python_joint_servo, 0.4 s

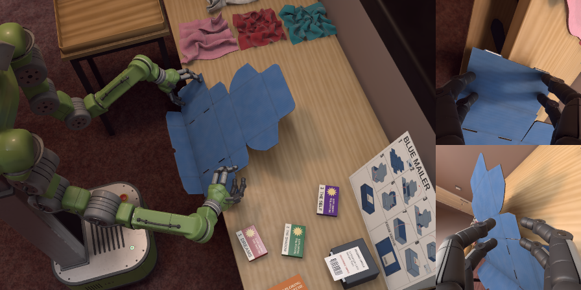R joints 28 -8 69 33 99 -93 90, 637 -227 892, 63 71 -31, 27 -58 -77, 36, tips 18 -26 146, 18 26 147, -18 26 146, -18 -26 146. L joints 9 -5 16 106 35 -96 -140, 569 251 783, 61 0 -79, 74 34 58, 100, tips 18 58 147, 18 -58 147, -18 -58 147, -18 57 147. Torso joints 613. Base. Camera 529 -974 2398, 5 50 -86, 97 -24 -9
right.servo_j([0.480, -0.133, 1.200, 0.578, 1.720, -1.627, 1.578])
right.gripper.move(0.036)
right.move_thumb(0.018, -0.026, 0.146)
right.move_index(0.018, 0.026, 0.147)
right.move_middle(-0.018, 0.026, 0.146)
right.move_ring(-0.018, -0.026, 0.146)
left.servo_j([0.163, -0.090, 0.280, 1.858, 0.610, -1.675, -2.437])
left.gripper.move(0.100)
left.move_thumb(0.018, 0.058, 0.147)
left.move_index(0.018, -0.058, 0.147)
left.move_middle(-0.018, -0.058, 0.147)
left.move_ring(-0.018, 0.057, 0.147)
torso.move(0.613)
base.move(0.000, 0.000, 0.000)

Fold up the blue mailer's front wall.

right.servo_j([0.423, 0.080, 0.987, 0.463, 1.690, -1.500, 1.429])
right.move_thumb(0.018, -0.027, 0.147)
right.move_index(0.018, 0.025, 0.147)
right.move_ring(-0.018, -0.027, 0.146)
left.servo_j([0.161, -0.089, 0.273, 1.852, 0.600, -1.655, -2.441])
left.move_thumb(0.018, 0.059, 0.147)
left.move_middle(-0.018, -0.057, 0.147)
left.move_ring(-0.018, 0.058, 0.147)
